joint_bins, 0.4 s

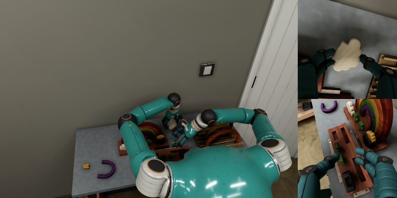R joints 72 44 -54 133 -112 68 -61, 333 53 126, 13 63 -77, 95 -31 -9, 33, tips 0 -26 146, 12 24 147, -12 24 147. L joints 89 32 -70 83 -105 83 -12, 530 3 53, 18 -7 -98, 14 -99 9, 51, tips 0 34 145, 12 -34 147, -12 -34 147. Torso joints 473. Base. Camera -372 332 1016, 76 -16 -63, -21 -98 -1

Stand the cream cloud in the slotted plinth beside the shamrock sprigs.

117 135 160 125 127 132 217 66 128 128 128 128 128 128 128 128 128 105 181 163 207 122 106 217 74 128 128 128 128 128 128 128 128 128 128 128 128 128
